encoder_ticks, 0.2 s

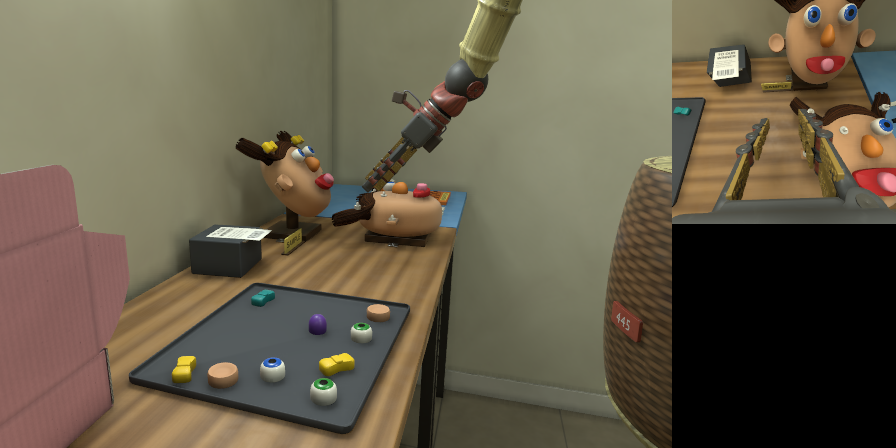R joints 58 22 44 86 102 26 43, 487 -515 172, 62 -20 -76, -29 -96 2, 48. Torso joints 387. Camera 533 557 360, 3 -97 -26, -100 -4 0
2711,2294,2552,3026,3207,2339,2536,48,387

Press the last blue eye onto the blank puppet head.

2673,2271,2570,3056,3182,2364,2510,48,388
